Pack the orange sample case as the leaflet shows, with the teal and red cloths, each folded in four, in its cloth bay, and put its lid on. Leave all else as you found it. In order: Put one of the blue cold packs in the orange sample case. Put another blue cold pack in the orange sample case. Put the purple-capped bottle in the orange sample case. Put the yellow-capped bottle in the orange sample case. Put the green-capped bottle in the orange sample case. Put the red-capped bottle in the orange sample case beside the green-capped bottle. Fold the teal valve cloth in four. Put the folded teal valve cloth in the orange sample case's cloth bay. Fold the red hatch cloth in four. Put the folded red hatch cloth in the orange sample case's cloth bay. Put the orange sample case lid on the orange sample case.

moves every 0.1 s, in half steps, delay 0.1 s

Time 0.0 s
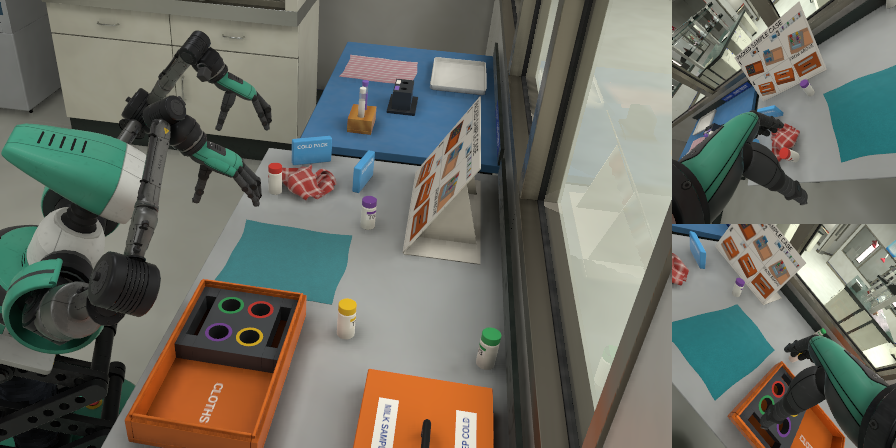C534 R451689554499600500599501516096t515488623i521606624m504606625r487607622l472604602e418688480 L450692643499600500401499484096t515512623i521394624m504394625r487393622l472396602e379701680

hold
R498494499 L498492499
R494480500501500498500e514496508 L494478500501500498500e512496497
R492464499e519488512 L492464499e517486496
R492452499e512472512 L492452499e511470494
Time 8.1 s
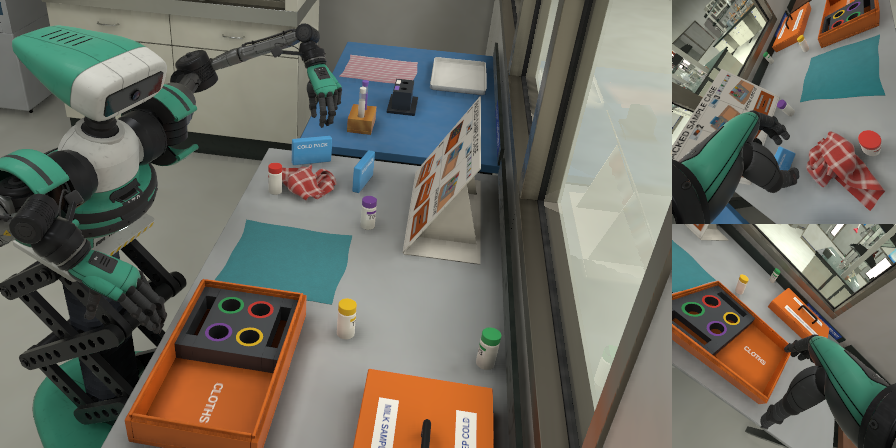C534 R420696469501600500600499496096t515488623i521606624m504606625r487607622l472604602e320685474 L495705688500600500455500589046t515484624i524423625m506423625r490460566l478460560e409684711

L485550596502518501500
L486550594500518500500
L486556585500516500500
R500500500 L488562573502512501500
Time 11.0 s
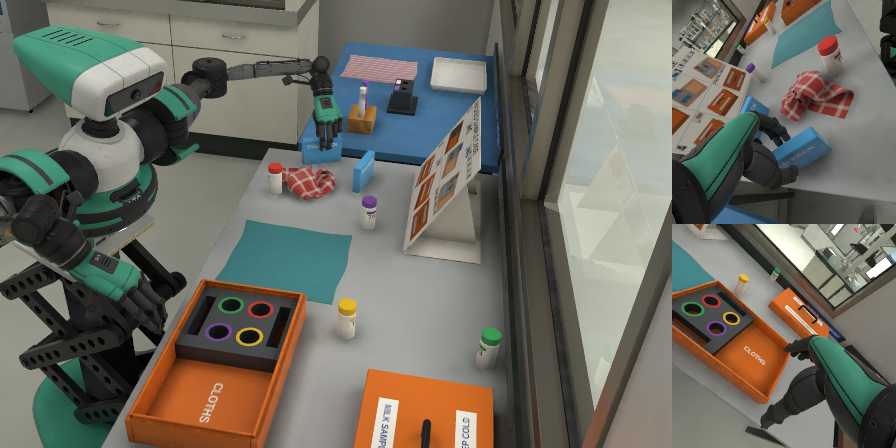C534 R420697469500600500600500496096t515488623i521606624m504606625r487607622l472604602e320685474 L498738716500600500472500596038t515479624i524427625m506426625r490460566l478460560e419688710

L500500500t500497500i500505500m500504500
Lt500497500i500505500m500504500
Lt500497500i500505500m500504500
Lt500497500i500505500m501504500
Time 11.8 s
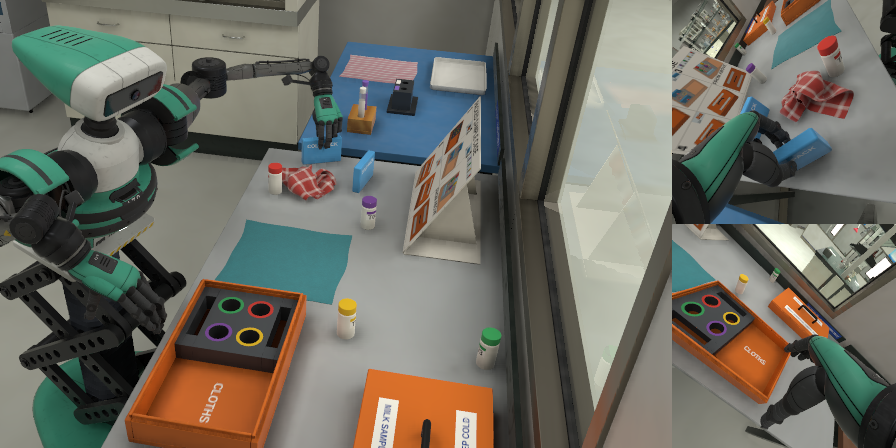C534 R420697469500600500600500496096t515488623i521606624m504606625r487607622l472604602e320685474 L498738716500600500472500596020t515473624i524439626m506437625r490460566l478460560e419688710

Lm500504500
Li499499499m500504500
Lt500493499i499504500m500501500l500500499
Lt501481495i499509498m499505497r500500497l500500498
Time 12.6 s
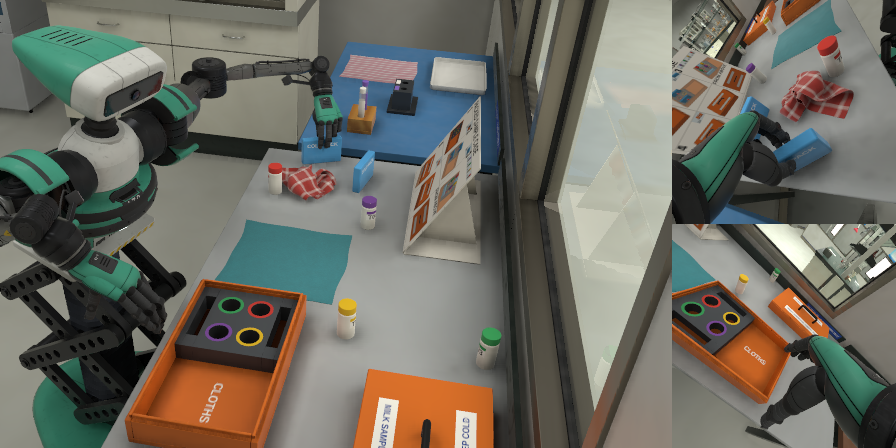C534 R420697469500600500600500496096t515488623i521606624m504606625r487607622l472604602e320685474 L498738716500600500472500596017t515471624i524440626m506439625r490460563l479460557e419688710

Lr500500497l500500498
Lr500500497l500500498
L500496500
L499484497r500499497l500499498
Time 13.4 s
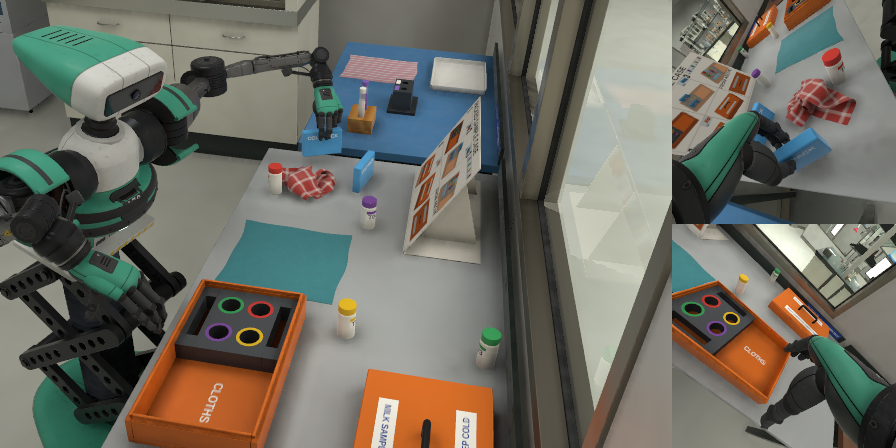C534 R420697469500600500600500496096t515488623i521606624m504606625r487607622l472604602e320685474 L498728716500600500472500596017t515471624i523440626m505440625r491459557l479459552e418687710

L495392485
L495394485r500498499
L494400482e526498494
L489420465499496502500
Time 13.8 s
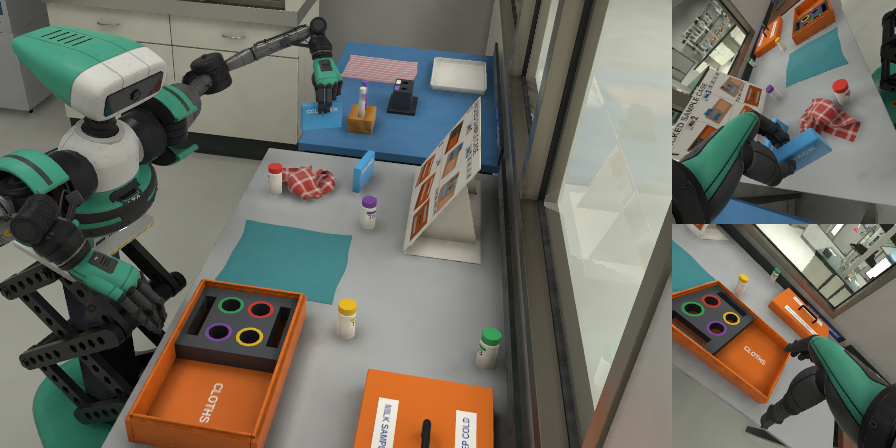C534 R420697469500600500600500496096t515488623i521606624m504606625r487607622l472604602e320685474 L497706713500600500472500596017t515471624i523440626m506440625r490458556l478458551e420685710

L485440444499494502500
L479466422500490500500
L475486405500488500500
L470498396497486501500
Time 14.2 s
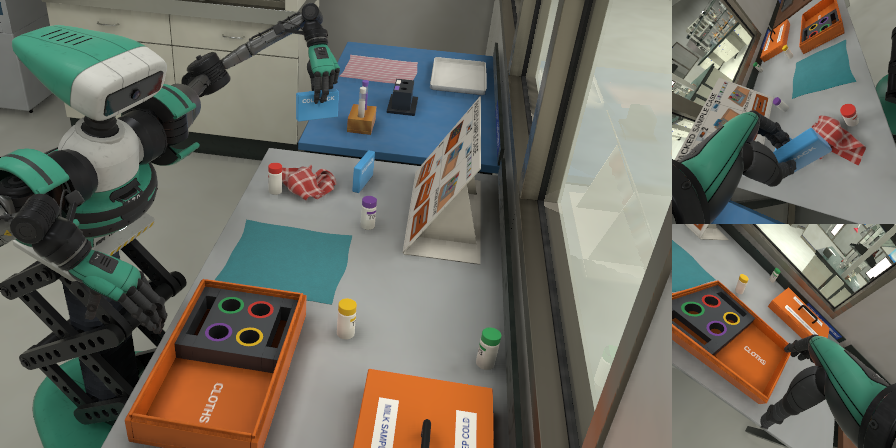C534 R420697469500600500600500496096t515488623i521606624m504606625r487607622l472604602e320685474 L493695697500600501465499594017t515471624i523440626m506440625r490457556l478458551e415685711

L471500394497486501500
L472500392498486499500
L472498392498486499500
L471498394498486499500e482506501
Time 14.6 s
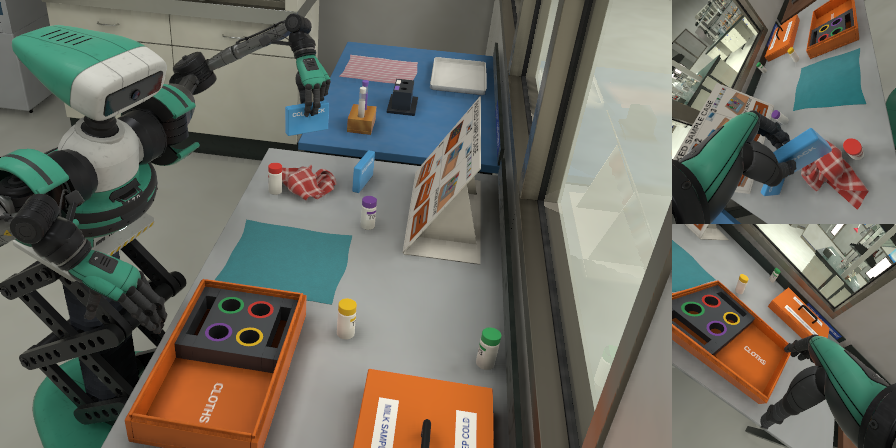C534 R420697469500600500600500496096t515488623i521606624m504606625r487607622l472604602e320685474 L487695674500600501455499590017t515471624i523440626m506440625r490457556l478458551e407686712

L471498394497486501500
L473500395497486501500
L474500393498486499500
L472498392498486499500
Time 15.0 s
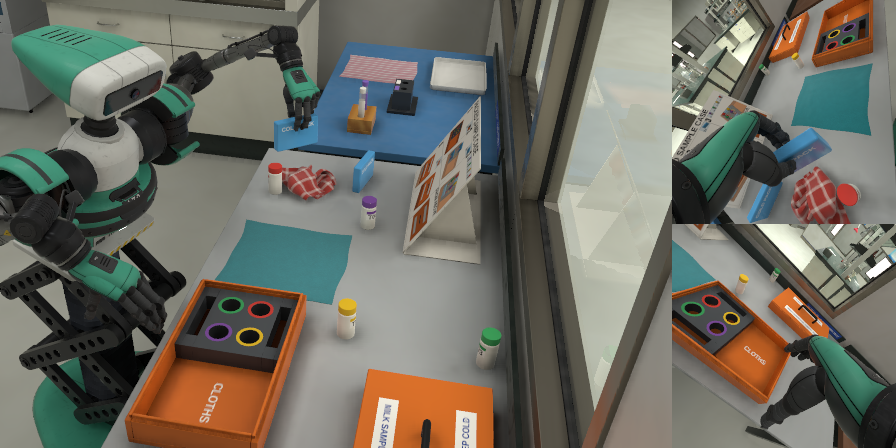C534 R420697469500600500600500496096t515488623i521606624m504606625r487607622l472604602e320685474 L481695652500600501446499584017t515471624i523440626m506440625r490457556l478458551e407685712

L472498392498486499500
L472498392497486501500e547494496
L471498394497486501500e565494491
L473498395498486499500e581494484
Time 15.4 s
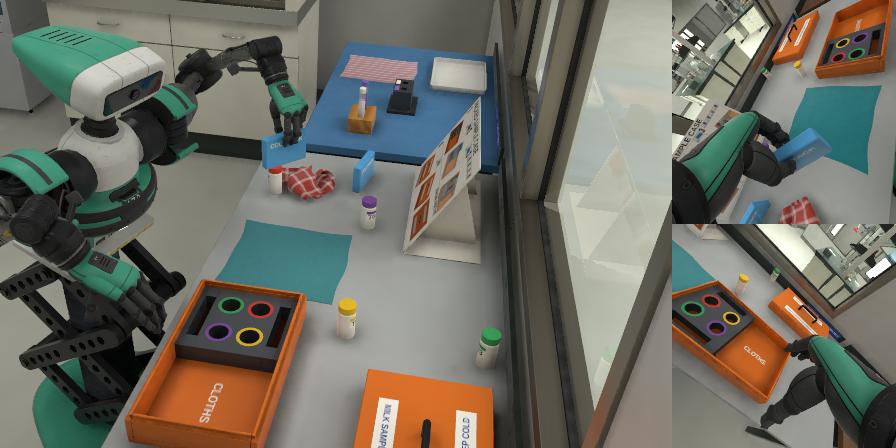C534 R420697469500600500600500496096t515488623i521606624m504606625r487607622l472604602e320685474 L474695629500600501438499578017t515471624i523440626m506440625r490457556l478458551e417683710

L473498395498486499500
L471500394497486501500
L471500394499486502500
L471498394500484500500e651514405
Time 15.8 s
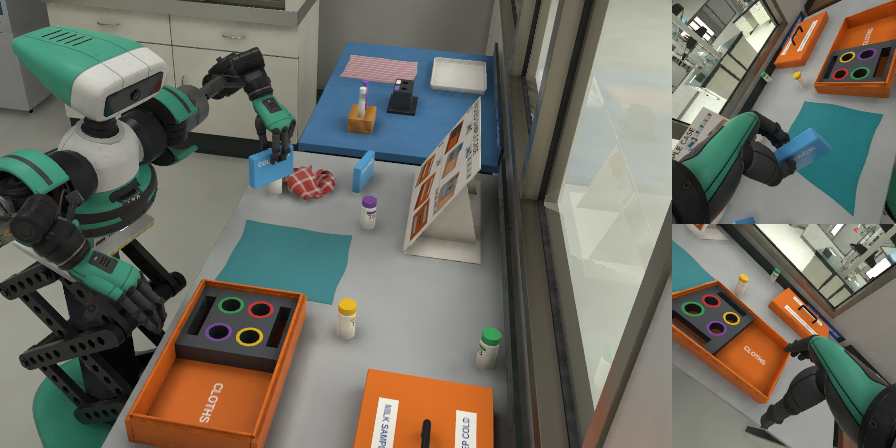C534 R420696469501600500600500496096t515488623i521606624m504606625r487607622l472604602e320685474 L468696607500600500430499571017t515471624i523440626m506440625r490457556l478458551e443684700

L471498394500482500500e639504383
L467498393500480500500e620490366
L465498394500480500500e597478354
L462498395498478499500e567456363
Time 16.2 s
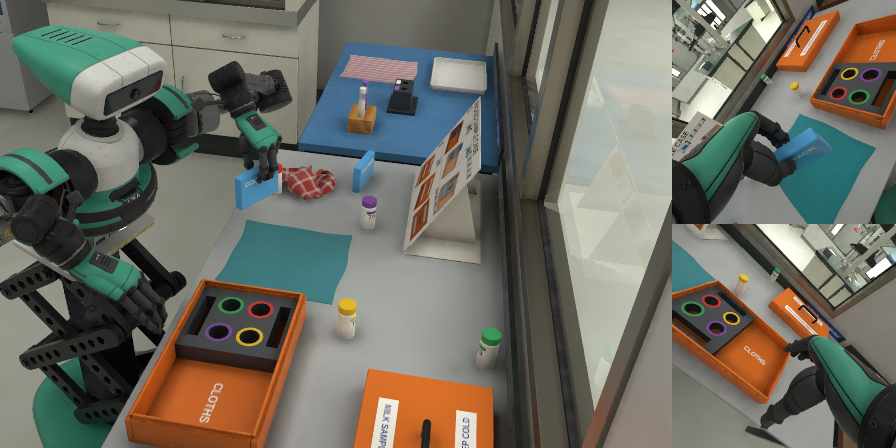C534 R420697469500600500600500496096t515488623i521606624m504606625r487607622l472604602e320685474 L462695584500600500420499561017t515471624i523440626m506440625r490457556l478458551e468682672

L461498397498476499500e539428377
L463496397500476500500e515408383
Re503502499 L463498397500474500500e496404386
L463496397498474499500e478404388
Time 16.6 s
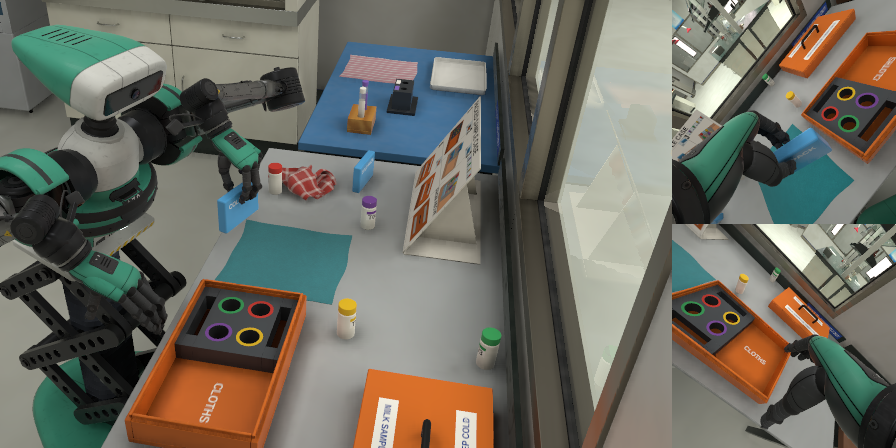C534 R420696469500600500600500496096t515488623i521606624m504606625r487607622l472604602e320685474 L455695565500600501412499547017t515471624i523440626m506440625r490457556l478458551e473670652

L462502399500476500500e467420388
L465496398498476499500e456430388
L465498398497476501500e447442390
L465504403497476501500e442456397
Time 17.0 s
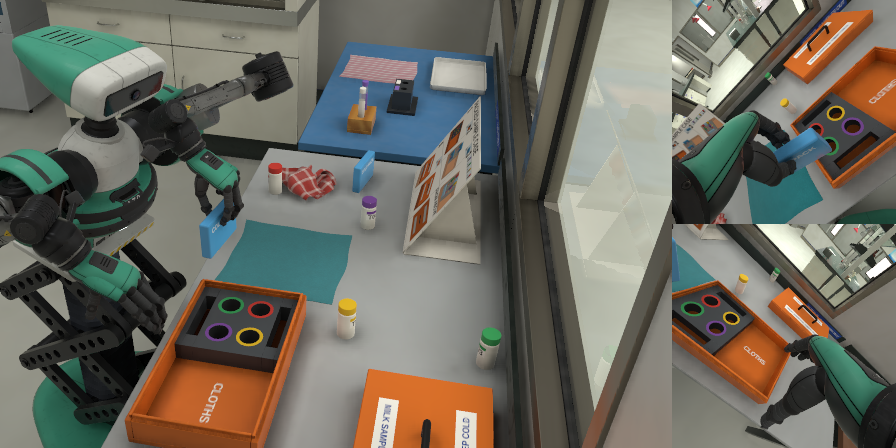C534 R420697469500600500600500496096t515488623i521606624m504606625r487607622l472604602e320685474 L446696540500600501404500528017t515471624i523440626m506440625r490457556l478458551e463649622

L467514410497480501500e447480404
L475538431497486501500
L484564452497490501500
L491582470
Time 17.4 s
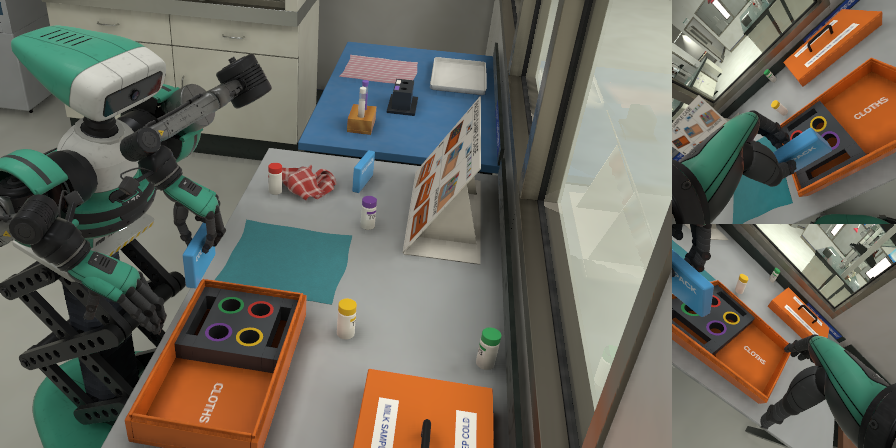C534 R420697469500600500600500496096t515488623i521606624m504606625r487607622l472604602e320685474 L441702526501600501401500517017t515471624i523440626m506440625r490457556l478458551e456647607

L494586482e511548468
L498568490t502473490i498516493m499513493e518550479
L496546494e516548483
L499520497
